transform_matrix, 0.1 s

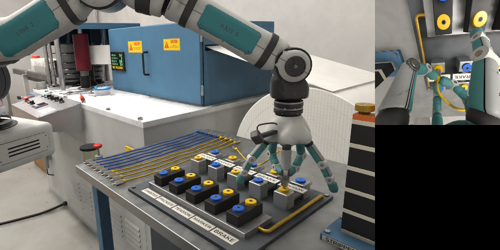R 386 -596 882, 1 0 -100, 97 24 1, 8, tips 0 -12 130, 96 -31 142, 7 9 130, -8 9 130, -96 -31 142. Base. Camera -289 -756 1189, 82 50 -26, 51 -86 -3
matrix: -0.239 0.971 0.008 0.386 0.971 0.239 -0.003 -0.596 -0.005 0.007 -1.000 0.882; gripper: 0.008; thumb: 0.000 -0.012 0.130; index: 0.096 -0.031 0.142; middle: 0.007 0.009 0.130; ring: -0.008 0.009 0.130; little: -0.096 -0.031 0.142
base: 0.000 0.000 0.000

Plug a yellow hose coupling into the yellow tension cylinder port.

matrix: -0.239 0.971 -0.001 0.387 0.971 0.239 -0.002 -0.593 -0.002 -0.002 -1.000 0.877; gripper: 0.000; thumb: 0.000 -0.006 0.126; index: 0.099 -0.032 0.139; middle: 0.003 0.004 0.126; ring: -0.003 0.004 0.126; little: -0.100 -0.032 0.139
